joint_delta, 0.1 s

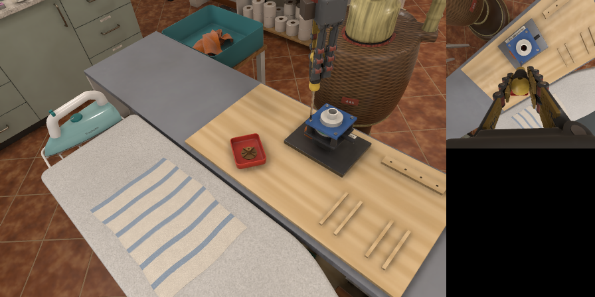R joints 9 0 22 93 0 65 46, 544 -76 293, 0 0 -100, 81 58 0, 31. Torso joints 243. Camera 1192 33 747, -56 -35 -75, -41 90 -12

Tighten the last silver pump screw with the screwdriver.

R501502500497498503185491
